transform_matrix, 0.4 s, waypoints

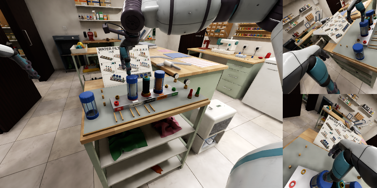R 718 -372 204, -1 -1 -100, 90 -43 0, 70, tips 22 13 154, 34 104 155, 9 104 155. L 797 49 226, 0 -1 -100, -65 76 -1, 119, tips 21 14 152, 30 -130 154, 6 -130 154. Camera 246 -59 390, 64 -56 -52, -66 -75 0
right matrix: 0.428 0.904 -0.009 0.718 0.904 -0.428 -0.010 -0.372 -0.013 -0.004 -1.000 0.204; gripper: 0.070; thumb: 0.022 0.013 0.154; index: 0.034 0.104 0.155; middle: 0.009 0.104 0.155
left matrix: -0.757 -0.654 0.001 0.797 -0.654 0.757 -0.012 0.049 0.007 -0.009 -1.000 0.226; gripper: 0.119; thumb: 0.021 0.014 0.152; index: 0.030 -0.130 0.154; middle: 0.006 -0.130 0.154

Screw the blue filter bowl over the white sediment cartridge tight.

right matrix: 0.137 0.991 0.001 0.679 0.991 -0.137 -0.013 -0.367 -0.012 0.003 -1.000 0.202; gripper: 0.072; thumb: 0.021 0.011 0.154
left matrix: -0.757 -0.654 0.001 0.797 -0.654 0.757 -0.011 0.049 0.006 -0.009 -1.000 0.226
